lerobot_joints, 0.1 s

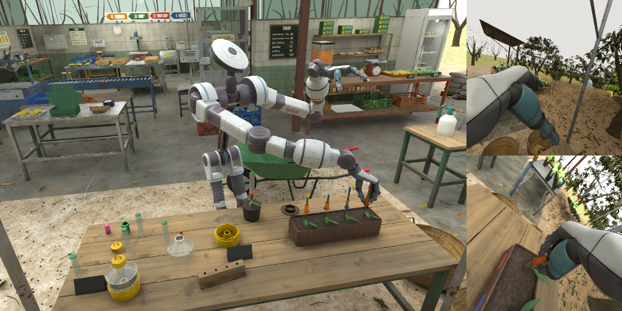R joints 88 -9 -84 37 70 -41 -15, 901 282 197, 25 -8 -97, 51 86 5, 14, tips 22 40 153, 34 75 155, 9 73 155. L joints 46 61 13 135 35 -89 84, 590 450 714, 81 -20 -55, -49 -75 -44, 119, tips 21 14 152, 30 -130 154, 6 -130 154. Torso joints 540. Base. Camera 1609 -964 1041, -77 48 -42, 54 84 -2
{"right_j1.pos": 88.0, "right_j2.pos": -8.9, "right_j3.pos": -84.1, "right_j4.pos": 37.4, "right_j5.pos": 69.7, "right_j6.pos": -40.8, "right_j7.pos": -15.4, "right_grip.pos": 12, "right_thumb_x.pos": 21.8, "right_thumb_y.pos": 39.7, "right_thumb_z.pos": 153.0, "right_index_x.pos": 34.2, "right_index_y.pos": 75.0, "right_index_z.pos": 154.7, "right_middle_x.pos": 9.3, "right_middle_y.pos": 73.0, "right_middle_z.pos": 155.3, "left_j1.pos": 45.8, "left_j2.pos": 60.9, "left_j3.pos": 12.7, "left_j4.pos": 134.6, "left_j5.pos": 35.0, "left_j6.pos": -89.4, "left_j7.pos": 83.7, "left_grip.pos": 100, "left_thumb_x.pos": 21.4, "left_thumb_y.pos": 13.5, "left_thumb_z.pos": 151.9, "left_index_x.pos": 29.9, "left_index_y.pos": -129.6, "left_index_z.pos": 153.6, "left_middle_x.pos": 5.8, "left_middle_y.pos": -130.2, "left_middle_z.pos": 154.5, "t1.pos": 540.3, "forward.pos": 0.0, "left.pos": 0.0, "turn_left.pos": 0.0}

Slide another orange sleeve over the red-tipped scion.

{"right_j1.pos": 87.9, "right_j2.pos": -9.0, "right_j3.pos": -84.0, "right_j4.pos": 37.1, "right_j5.pos": 69.8, "right_j6.pos": -40.7, "right_j7.pos": -15.7, "right_grip.pos": 13, "right_thumb_x.pos": 21.7, "right_thumb_y.pos": 39.1, "right_thumb_z.pos": 152.9, "right_index_x.pos": 34.2, "right_index_y.pos": 76.4, "right_index_z.pos": 154.7, "right_middle_x.pos": 9.3, "right_middle_y.pos": 74.9, "right_middle_z.pos": 155.2, "left_j1.pos": 45.8, "left_j2.pos": 60.9, "left_j3.pos": 12.7, "left_j4.pos": 134.6, "left_j5.pos": 35.0, "left_j6.pos": -89.4, "left_j7.pos": 83.7, "left_grip.pos": 100, "left_thumb_x.pos": 21.3, "left_thumb_y.pos": 13.5, "left_thumb_z.pos": 151.9, "left_index_x.pos": 29.9, "left_index_y.pos": -129.5, "left_index_z.pos": 153.6, "left_middle_x.pos": 5.8, "left_middle_y.pos": -130.1, "left_middle_z.pos": 154.5, "t1.pos": 540.2, "forward.pos": 0.0, "left.pos": -0.1, "turn_left.pos": 0.0}
